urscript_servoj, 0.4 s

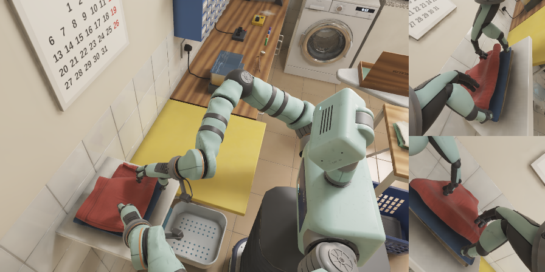R joints 125 29 -91 92 93 -96 127, 555 67 1096, 28 -3 -96, 96 -6 28, 56, tips 13 5 105, 18 73 105, 4 73 105. L joints 114 82 -95 105 117 -39 8, 568 195 1096, 24 -10 -97, -67 70 -24, 55, tips 12 -5 104, 18 -73 105, 3 -73 105. Torso joints 216. Base. Camera 348 469 1810, 9 -65 -75, -98 -19 4
servoj([2.1897, 0.5093, -1.5881, 1.6005, 1.6200, -1.6735, 2.2251]) # right
rq_move(79) # right
set_thumb([0.013, 0.005, 0.105]) # right
set_index([0.018, 0.073, 0.105]) # right
set_middle([0.004, 0.073, 0.105]) # right
servoj([1.9879, 1.4391, -1.6668, 1.8404, 2.0381, -0.6782, 0.1319]) # left
rq_move(80) # left
set_thumb([0.012, -0.005, 0.104]) # left
set_index([0.018, -0.073, 0.105]) # left
set_middle([0.003, -0.073, 0.105]) # left
set_torso([0.216])
set_base([0.000, 0.000, 0.0000])

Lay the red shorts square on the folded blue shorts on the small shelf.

servoj([2.1972, 0.5100, -1.5886, 1.6128, 1.6291, -1.6810, 2.2385]) # right
rq_move(78) # right
servoj([1.9883, 1.4543, -1.6647, 1.8535, 2.0407, -0.6825, 0.1312]) # left
set_thumb([0.013, -0.006, 0.104]) # left
set_index([0.018, -0.074, 0.106]) # left
